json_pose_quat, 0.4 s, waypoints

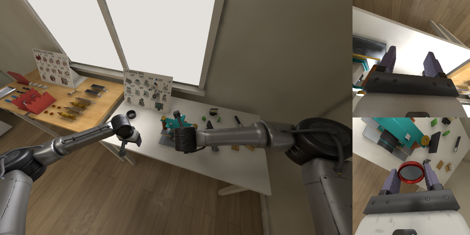R 503 -3 288, 53 -8 -84, 54 -74 41, 56. L 480 299 169, 0 -1 -100, 1 100 -1, 66. Base. Camera 233 12 783, 59 9 -80, 16 -99 0
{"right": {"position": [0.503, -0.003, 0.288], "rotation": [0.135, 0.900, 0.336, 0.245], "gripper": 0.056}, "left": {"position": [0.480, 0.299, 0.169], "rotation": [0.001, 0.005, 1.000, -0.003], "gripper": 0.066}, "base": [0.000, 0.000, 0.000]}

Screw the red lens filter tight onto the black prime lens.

{"right": {"position": [0.496, 0.013, 0.260], "rotation": [0.280, 0.703, 0.605, 0.246], "gripper": 0.047}}
